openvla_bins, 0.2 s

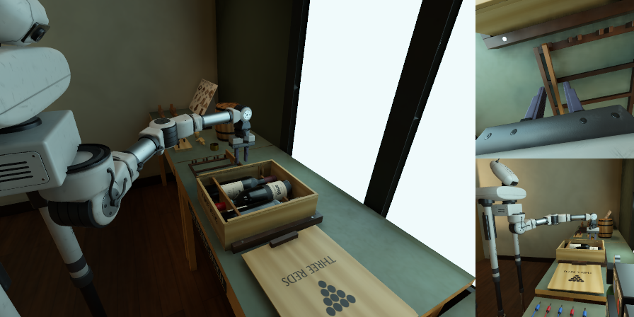R 17 5 1126, -1 90 44, -91 17 -38, 34. Base. Camera 576, 1 -90 -44

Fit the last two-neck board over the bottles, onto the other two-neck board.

128 139 133 128 128 128 80 128 128 128
